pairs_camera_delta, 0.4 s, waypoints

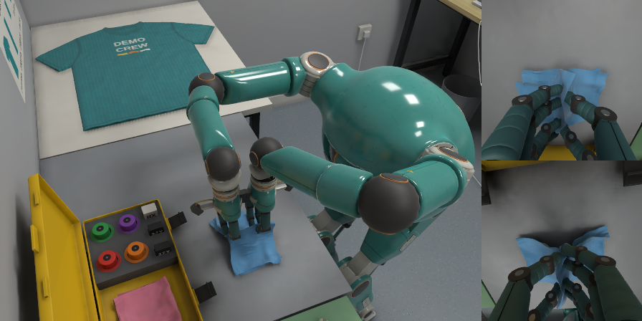R -23 174 1043, 6 71 70, -33 -65 69, 0, tips 0 -8 145, 12 8 145, -12 5 147. L 42 159 1060, -6 74 67, 34 65 -68, 0, tips 0 11 146, 12 -6 147, -12 -5 147. Base. Camera 1689, 0 -72 -70

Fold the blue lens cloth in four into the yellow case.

R: position x=+0 y=-4 z=-4 rotation rx=+0.1 ry=+0.0 rz=+0.0 thumb thumb_x=+0 thumb_y=+20 thumb_z=-10 index index_x=+0 index_y=-12 index_z=-5 middle middle_x=+0 middle_y=-17 middle_z=-9 | L: position x=+0 y=-5 z=-5 thumb thumb_x=+0 thumb_y=-23 thumb_z=-12 index index_x=+0 index_y=+17 index_z=-8 middle middle_x=+0 middle_y=+19 middle_z=-10 | base forward=+0 left=+0 turn_left=+0.0
